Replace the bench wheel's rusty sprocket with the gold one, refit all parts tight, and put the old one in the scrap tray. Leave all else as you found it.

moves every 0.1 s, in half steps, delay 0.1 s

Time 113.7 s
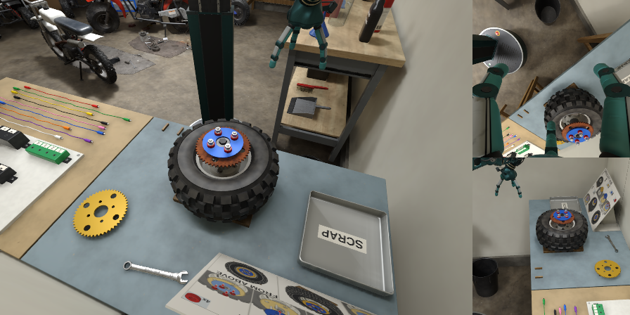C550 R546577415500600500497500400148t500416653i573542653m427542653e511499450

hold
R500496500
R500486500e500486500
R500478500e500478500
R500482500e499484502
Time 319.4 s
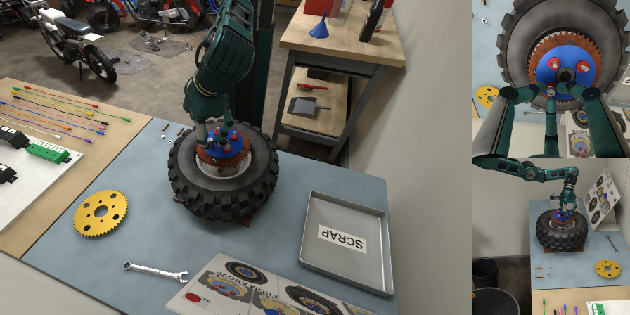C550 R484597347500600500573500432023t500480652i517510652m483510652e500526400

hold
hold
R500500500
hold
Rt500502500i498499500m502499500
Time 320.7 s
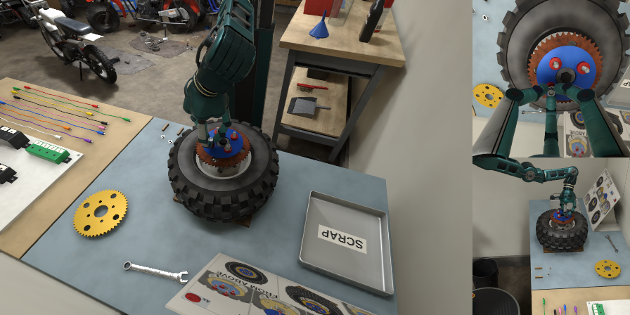C550 R484597347500600500576500435012t500486653i512507653m488507653e501527401

R500500500500488500500t500508496
R499498502500474500500
R500500500498442499500
R500500500498410499500
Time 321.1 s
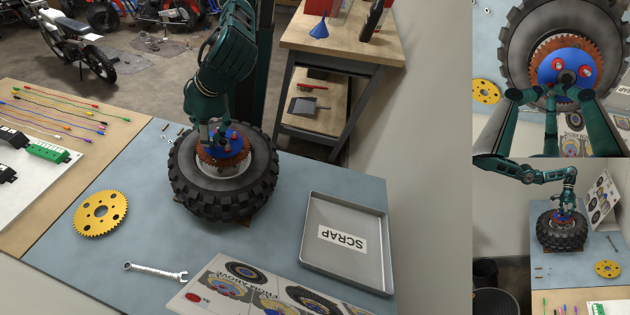C550 R484597347500600500583500444010t500487652i511507652m488507652e501531403

R502498501500396500500
R502500501500392500500
R500500503500392500500
R500500503499392502500
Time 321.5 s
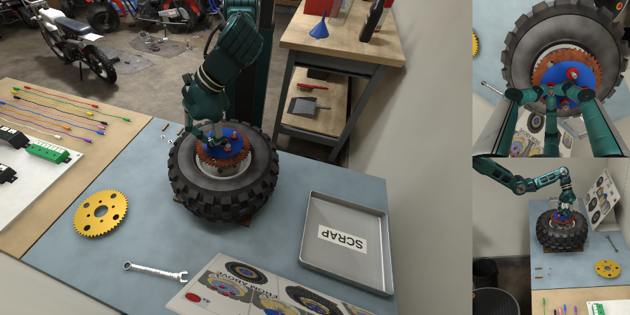C550 R484597347501600500599499516009t500487652i511506652m490506651e503547415

R499500502499392502500
R499498502498396499500
R500498500498420499500
R500498500498450499500
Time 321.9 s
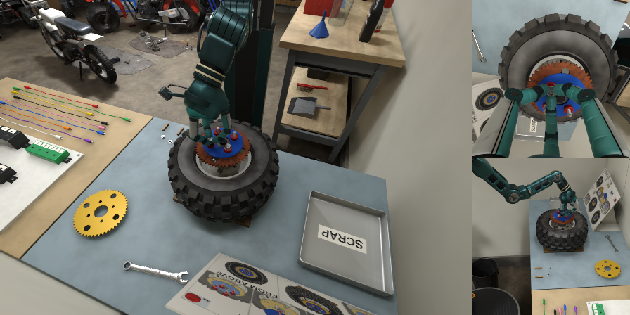C550 R484597347500600500557500582009t500487652i511506652m489506651e500555426

R500498500501472498500
R500498500501486498500
hold
R500498500
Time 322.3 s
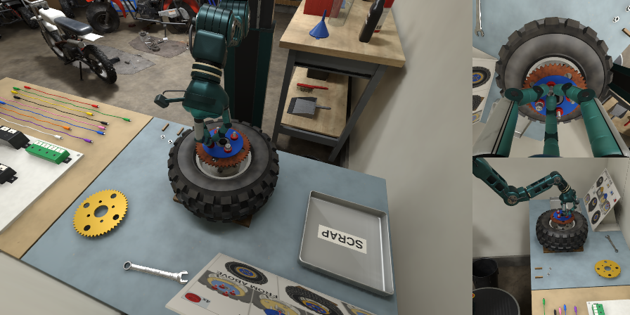C550 R484596347500600500533500594009t500487652i511506652m489506651e498556427

R500498500500500500500i491494495m508495496
hold
hold
R500486500
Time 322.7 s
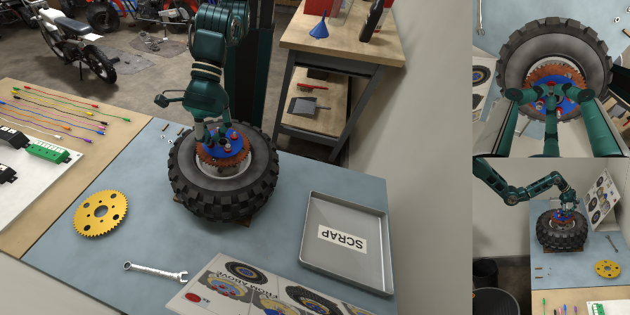C550 R484596347500600500533500595009t500487652i511506652m489506652e498556427

R499470502
R489462509500504500500
R477462517500510500500i492494495m508494495
R454476532500520500500i492494495m508494495
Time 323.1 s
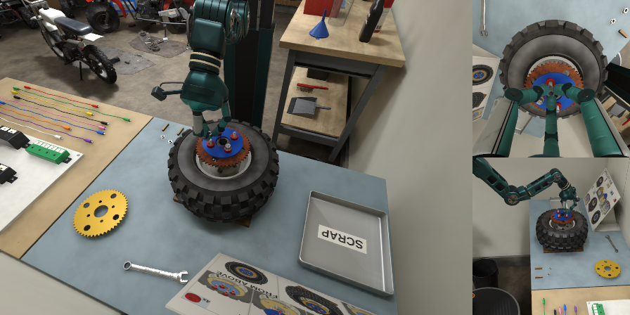C550 R483591348500600500534500594009t500487652i511506652m489506652e497555426

R436494548500530500500i492494495m508494495
R426502556500536500500i492494495m507494496
R422502557500536500500i492494495m507494496
R422502557501536498500t500508496i492494495m507494496
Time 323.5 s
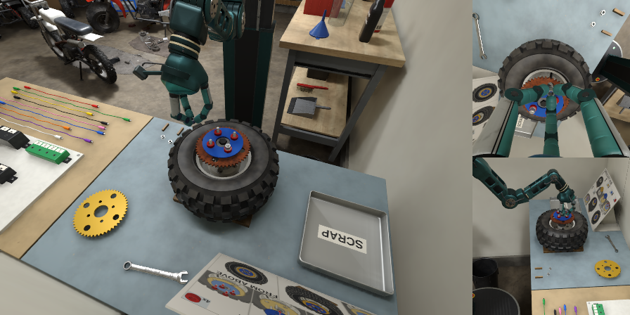C550 R470588357500600499553501585009t500487652i511506652m489506651e494558431

R424502556503536500500i492493495m507494496
R425502554502536501500i492493495m508494495
R426504553502536501500i492493495m508494495
R430510551502536501500i492493495m508494495
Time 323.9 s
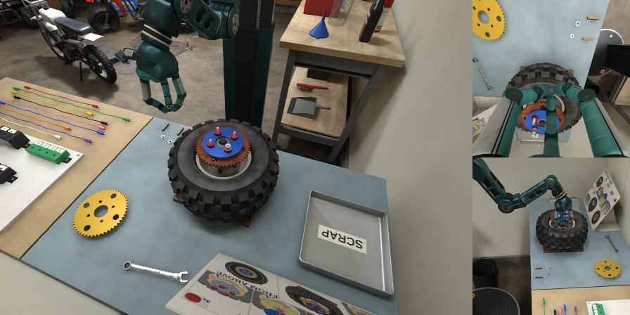C550 R453588370501600500574500567009t500487652i511506652m489506652e488560437

R437516546502536501500i492493495m507494496
R444522541500536500500i492493495m507494496
R450530537500534500500i492493495m507494496
R455546535502526501500i492493495m507494495
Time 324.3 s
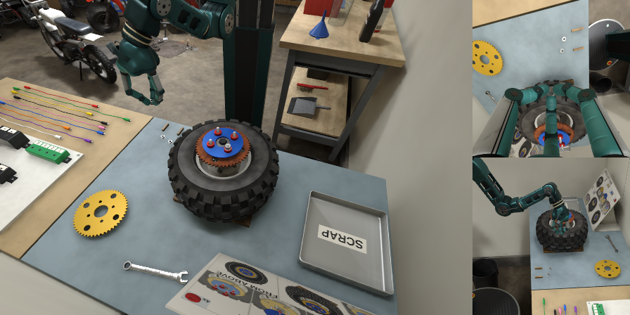C550 R439592380501600500590500544009t500487652i511506652m489506652e484561441

R456564533500514503500i492493495m507494495
R464582527500506503500i492493495m507494496
R474594518i492493495m507494496
R487602510500500500500i492493495m507494496
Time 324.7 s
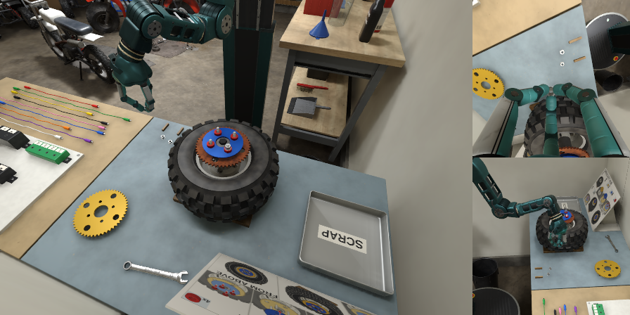C550 R429605387500600500595500532009t500487652i511506652m489506651e483563446

R497604503i492493495m507494496
R501602498i492493495m507494496
R501598498i492493495m507494496
R501582498i492493495m507494496
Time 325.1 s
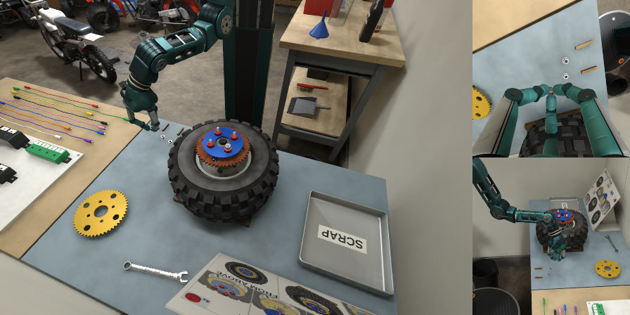C550 R428628389501600501595499532009t500487652i511506652m489506652e483564447

R501566498i492493495m507494496
R501550498i492493495m507494496
R501538498i492493495m507493496
R501528498i492493495m507493496
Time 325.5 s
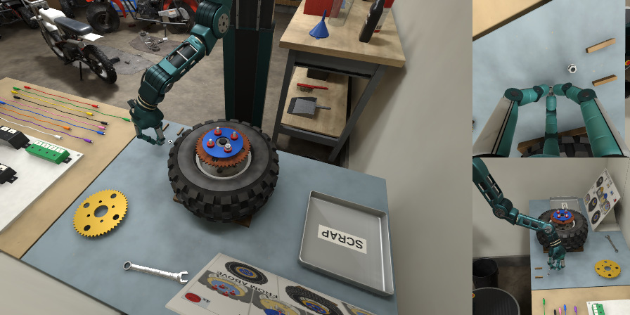C550 R428644389501600500595499532009t500487652i511506652m489506652e481562444

R500522500i493493495m507493496
R500514500i493493495m507493496
R500508500i493493495m507493496
Ri492493496m507493496
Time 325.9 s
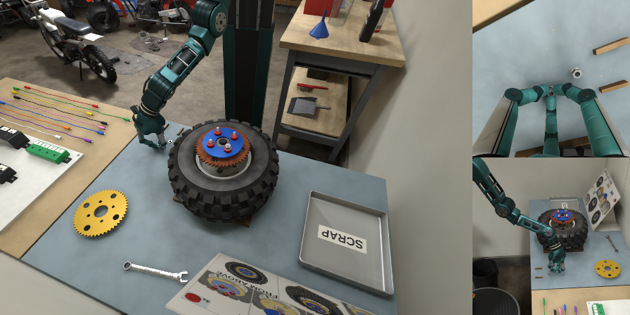C550 R428649389500600500595500532009t500487652i511506652m489506652e479560441

Ri492493495m507493496
Ri492493495m507494496
Ri492493495m507493496
Rt500506497i494494497m505495497
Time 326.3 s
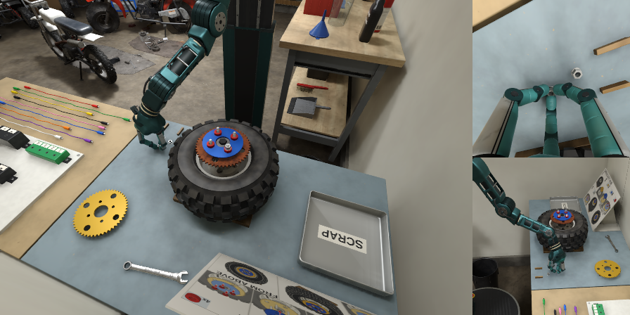C550 R428649389500600500595500532009t500487652i511506652m489506652e479560441

R500502500t500502499i498498499m502498499
Rt500499500i501500500m499500500
Rt500499500i501501500m499501500
R500498500t500498500i502501500m498501500
R500486500t500498500i502501500m498501500
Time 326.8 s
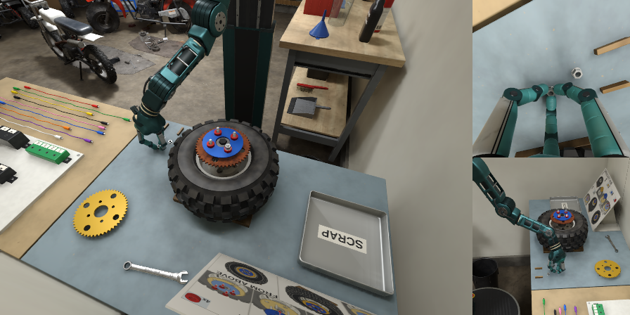C550 R428649389500600500595500532011t500486652i512507652m488507652e479560441

R500470500t500496500i503502500m497502500
R502450501i504502500m496502500
R500432500
R500414500t500499500
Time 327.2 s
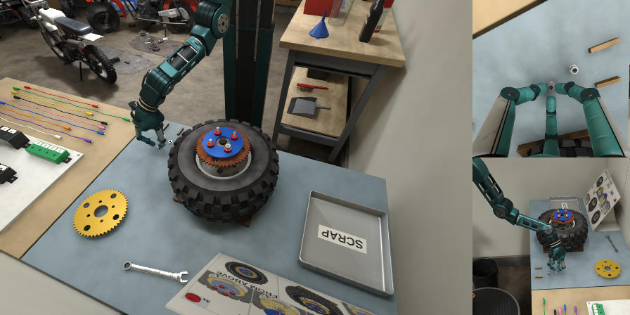C550 R428642389500600500595500532019t500482652i515509652m485509652e481562444

R500402500t500499500
R500396500m499501500
R501396498i501500500
R508396494
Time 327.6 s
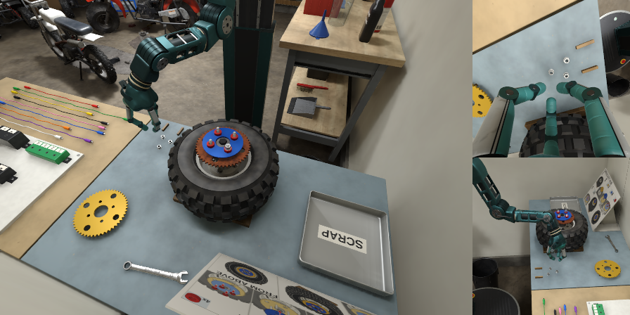C550 R428622389500600499595500532022t500480652i517510652m483510652e484564448

R518398489
R534404479501502498500
R550416466501506498500
R566436456501516498500
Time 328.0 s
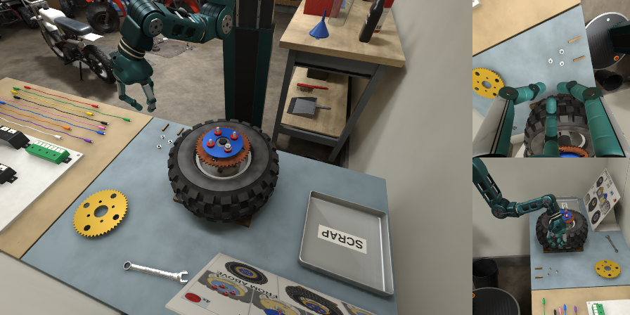C550 R432599386500600499595500532023t500480652i517510652m483510652e484563444

R578454448500524500500
R585474444500526500500
R588488443501524498500
R589496445501522498500
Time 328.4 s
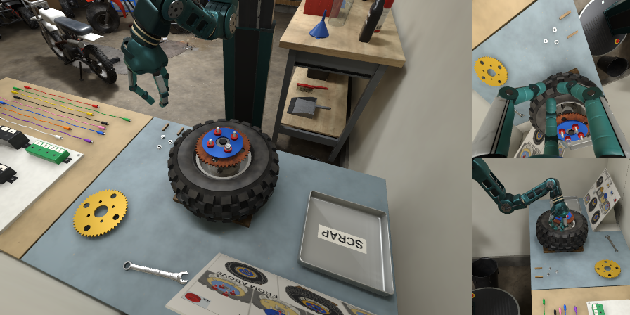C550 R449589376500600499599501517023t500480652i517510652m483510652e488559435

R590500443501522498500
R590502443501522498500
R589502445500520500500
R589502445500520500500
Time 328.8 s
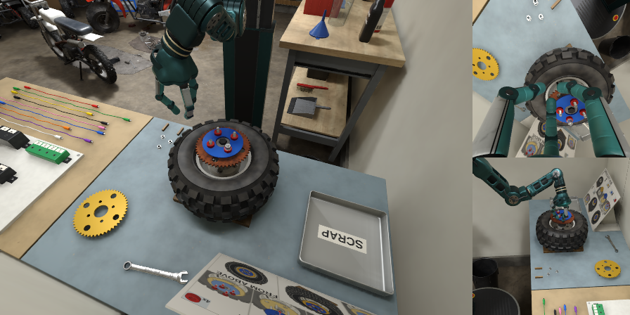C550 R469588363500600500600500499023t500480652i517510652m483510652e496554424

R589500445500520500500
R581500448500518500500
R569500456498516499500
R550500469500512497500
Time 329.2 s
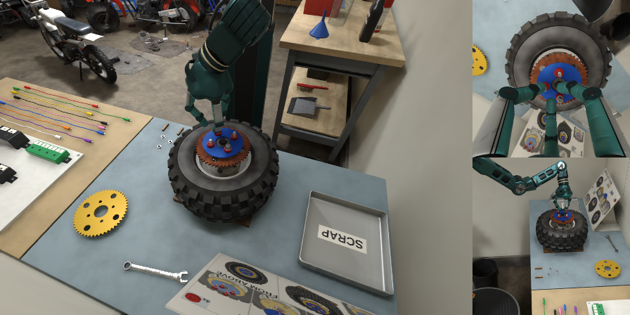C550 R488589351499600500599501485023t500480652i517510652m483510652e505544413

R531500482500508497500
R513500490
R505500497
R503498497500500500500
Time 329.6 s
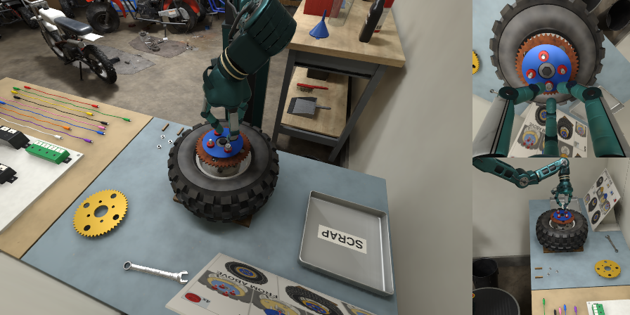C550 R496589346500600500598500478023t500480652i517510652m483510652e508538408

hold
R500500500
hold
hold
